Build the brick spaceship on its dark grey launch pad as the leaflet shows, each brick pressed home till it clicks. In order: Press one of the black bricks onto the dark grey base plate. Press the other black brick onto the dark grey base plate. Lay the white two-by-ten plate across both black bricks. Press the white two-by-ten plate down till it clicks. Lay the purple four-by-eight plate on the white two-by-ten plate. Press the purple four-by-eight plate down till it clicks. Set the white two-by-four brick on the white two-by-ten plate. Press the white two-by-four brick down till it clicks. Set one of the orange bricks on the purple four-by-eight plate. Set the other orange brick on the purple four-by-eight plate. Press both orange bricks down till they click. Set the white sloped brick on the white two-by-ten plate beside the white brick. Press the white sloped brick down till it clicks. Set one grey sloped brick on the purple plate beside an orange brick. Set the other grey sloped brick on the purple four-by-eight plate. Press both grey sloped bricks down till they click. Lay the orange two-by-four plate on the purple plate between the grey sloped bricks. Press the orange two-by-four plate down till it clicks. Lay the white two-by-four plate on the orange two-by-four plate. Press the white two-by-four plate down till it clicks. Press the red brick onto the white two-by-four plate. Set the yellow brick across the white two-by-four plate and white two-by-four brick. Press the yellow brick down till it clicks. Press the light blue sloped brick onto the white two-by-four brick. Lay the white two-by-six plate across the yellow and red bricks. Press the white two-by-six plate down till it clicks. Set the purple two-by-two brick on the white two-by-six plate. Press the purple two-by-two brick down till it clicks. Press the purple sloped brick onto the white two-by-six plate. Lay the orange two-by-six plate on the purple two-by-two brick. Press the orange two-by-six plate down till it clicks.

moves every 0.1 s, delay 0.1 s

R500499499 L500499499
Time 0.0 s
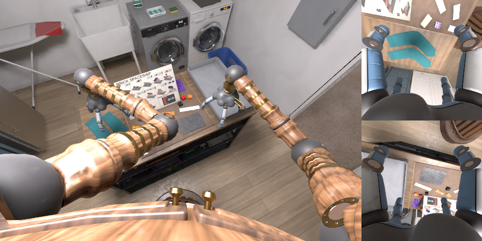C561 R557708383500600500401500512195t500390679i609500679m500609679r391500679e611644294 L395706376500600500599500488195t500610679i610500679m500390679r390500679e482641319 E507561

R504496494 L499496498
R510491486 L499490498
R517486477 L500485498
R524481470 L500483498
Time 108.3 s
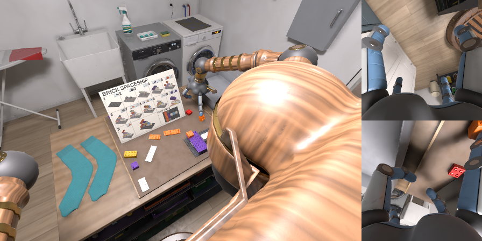C548 R521681463493596527403500476043t500469663i643500660m500531663r356500660e592571375 L321649224500600500565500576195t500610679i610500679m500390679r390500679e400591289 E450548

R497502502i499501499
R497502502i506501493
R496504502
R496503502i504500496
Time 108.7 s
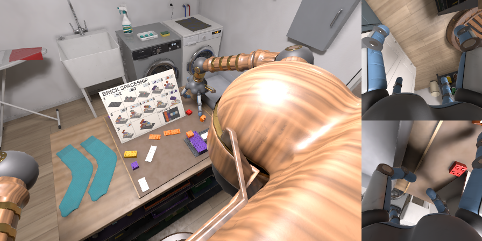C548 R519683464493596527403500476043t500469663i645501658m500531663r356500660e591572376 L321649223500600500565500576195t500610679i610500679m500390679r390500679e400591289 E450548

R496501502i499499502
R496501502
R495501502i499500501
R495501503i501500499
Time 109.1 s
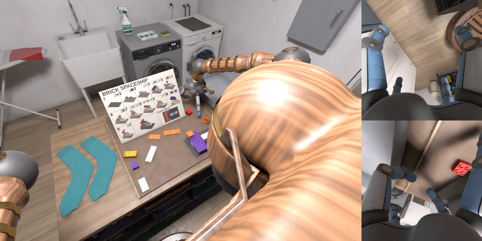C548 R517684466493595529403500476043t500469663i644500659m500531663r356500660e589574377 L321649223500600500565500576195t500610679i610500679m500390679r390500679e400591289 E450548

R494500504i502500499
R494499504
R493497504
R492495504
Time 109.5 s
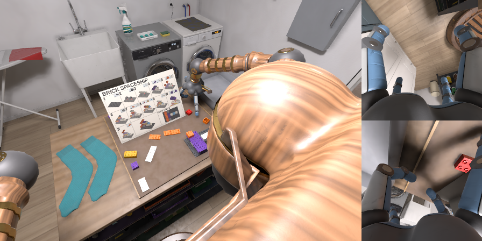C548 R514684468493595529403500476043t500469663i646500657m500531663r356500660e586575378 L321649223500600500565500576195t500610679i610500679m500390679r390500679e400591289 E450548

R493491504e489496507
R495487504
R496483503
R497482500
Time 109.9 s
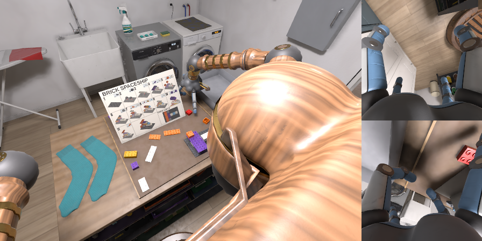C548 R512680470493595529403500477043t500469663i646500657m500531663r356500660e584572380 L321649223500600500565500576195t500610679i610500679m500390679r390500679e400591289 E450548

R499487499
hold
hold
R500499499
R501498499
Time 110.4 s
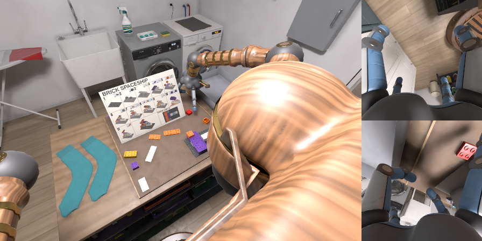C548 R511677471493595529403500476043t500469663i646500657m500531663r356500660e584570380 L321649223500600500565500576195t500610679i610500679m500390679r390500679e400591289 E450548

R504494499
R509491499
R519496497501501501500
R528503493e517502489
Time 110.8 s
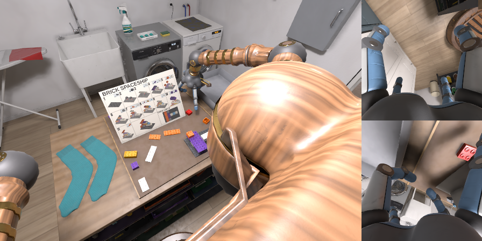C548 R516675471493595530403500477043t500469663i646500657m500531663r356500660e588570378 L322649223500600500565500576195t500610679i610500679m500390679r390500679e401591289 E450548

R529505480502498501500e524498484
R525503468502496500500
R516501466502497500500
R508499474501498500500
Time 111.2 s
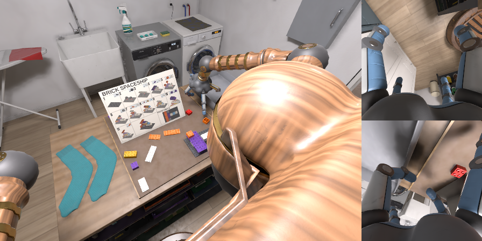C548 R526677460491594532404500474043t500469663i646500657m500531663r356500660e600568369 L321649223500600500565500576195t500610679i610500679m500390679r390500679e400591289 E450548

R503499486
R501499495
hold
R500499499500500500500
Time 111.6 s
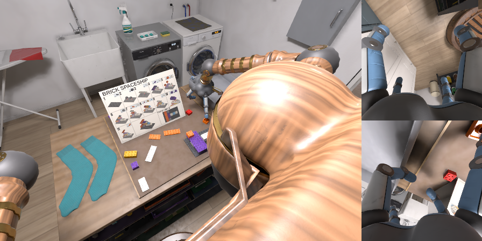C548 R527677457491594532404500473043t500469663i646500657m500531663r356500660e602567367 L321649224500600500565500576195t500610679i610500679m500390679r390500679e400591289 E450548

hold
R500499498
R500505498
R500511499
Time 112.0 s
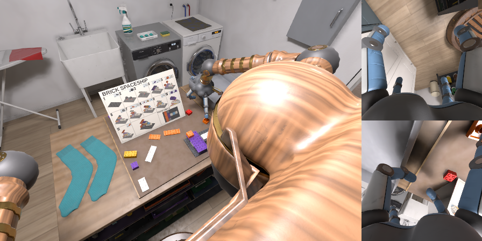C548 R527678457491594532404500473043t500469663i646500657m500531663r356500660e602568367 L321649223500600500565500576195t500610679i610500679m500390679r390500679e400591289 E450548

R500513499
R500511499
R499505499
R497501500e493501506
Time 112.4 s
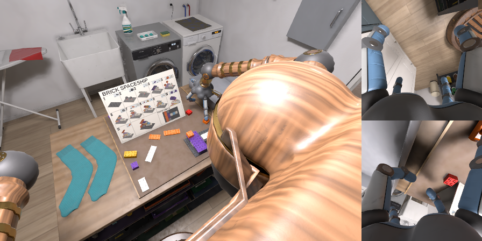C548 R527682457491595531404500472043t500469663i647500657m500531663r356500660e601571368 L321649224500600500565500576195t500610679i610500679m500390679r390500679e400591289 E450548

R497500502
R497499502i499501500
R496499502
R496499502i497502503
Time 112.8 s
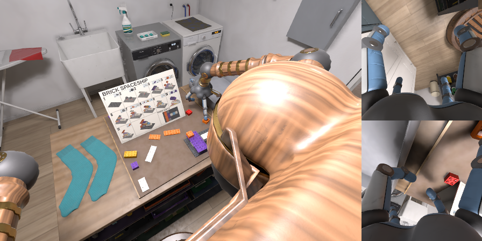C548 R525682458491595531404500472043t500469663i649499655m500531663r356500660e599571370 L321649224500600500565500576195t500610679i610500679m500390679r390500679e400591289 E450548

R496499502i497502503
R495499502i497502503
R495500502i495502505
R496501502i495502504
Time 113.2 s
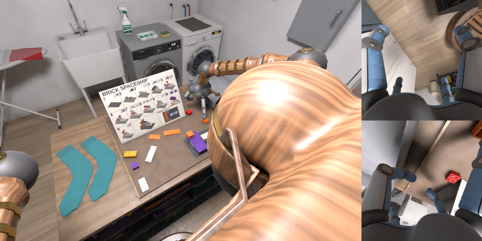C548 R523682460491595530404500472043t500469663i648500655m500531663r356500660e597571371 L321649224500600500565500576195t500610679i610500679m500390679r390500679e400591289 E450548

R497501502i495501505
R496502502
R496502503i496501504
R496502502i498501502
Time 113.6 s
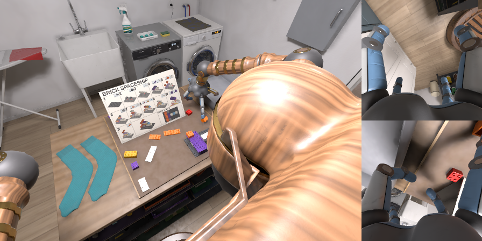C548 R522683461491595530404500472043t500469663i647500657m500531663r356500660e595572373 L321649224500600500565500576195t500610679i610500679m500390679r390500679e400591289 E450548

R496502502
R496502503
R496501503i498500502
R496500503i498500502
